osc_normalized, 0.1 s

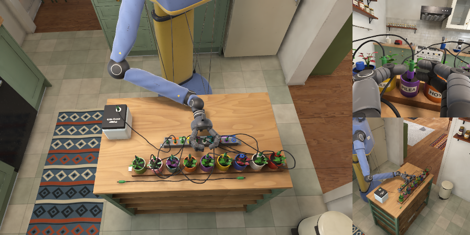R 883 -423 1010, 92 -39 0, -39 -92 5, 23, tips 0 -23 159, 15 23 160, -15 21 160. Base. Camera 1199 -736 2071, -45 23 -87, 52 85 -4

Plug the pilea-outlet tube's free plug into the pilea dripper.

[-0.077, 0.034, 0.069, -0.046, -0.014, 0.151, 0.70, 0.000, 0.000, 0.000, 0.000, 0.000, 0.000, 0.000, 0.000, 0.000, 0.000, 0.000, 0.000]
